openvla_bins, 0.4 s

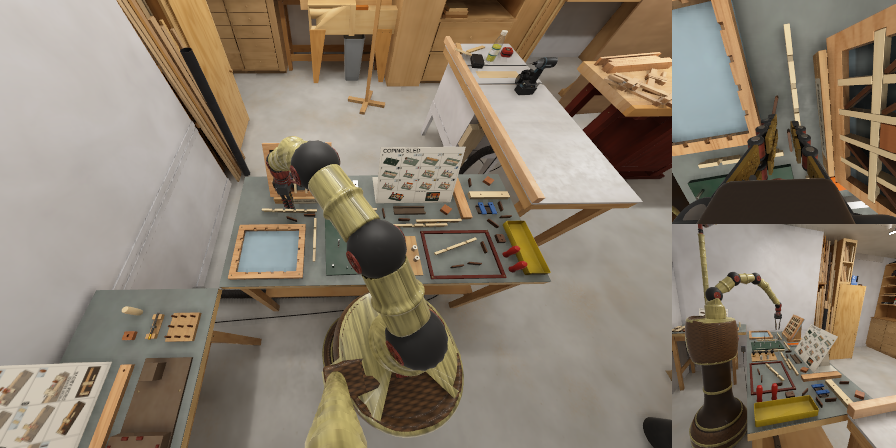R -225 -102 1103, 1 50 87, 11 -86 49, 21. Base. Camera 1884, 0 -49 -87

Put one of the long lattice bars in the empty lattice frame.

87 124 151 129 119 114 41 128 128 128
